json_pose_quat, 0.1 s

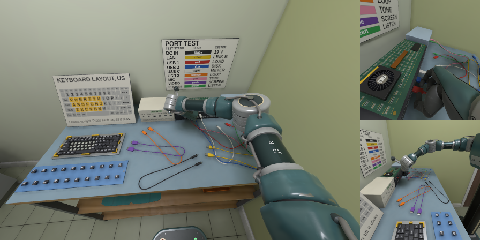R 678 -108 50, 42 0 -91, -5 -100 -2, 7, tips 16 31 107, 18 61 110, 7 45 62, -10 43 56, -22 42 51. Base. Head -4 45. Camera 136 -8 568, 70 -5 -71, -7 -100 0
{"arm": {"position": [0.678, -0.108, 0.050], "rotation": [0.006, -0.976, 0.026, -0.216], "gripper": 0.007, "thumb": [0.016, 0.031, 0.107], "index": [0.018, 0.061, 0.110], "middle": [0.007, 0.045, 0.062], "ring": [-0.010, 0.043, 0.056], "little": [-0.022, 0.042, 0.051]}, "base": [0.000, 0.000, 0.000], "head": [-0.070, 0.786]}

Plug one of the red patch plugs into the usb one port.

{"arm": {"position": [0.666, -0.124, 0.070], "rotation": [0.013, -0.976, -0.004, -0.215], "gripper": 0.013, "thumb": [0.017, 0.027, 0.107], "index": [0.018, 0.068, 0.109], "middle": [0.007, 0.044, 0.066], "ring": [-0.010, 0.042, 0.060], "little": [-0.021, 0.040, 0.053]}}
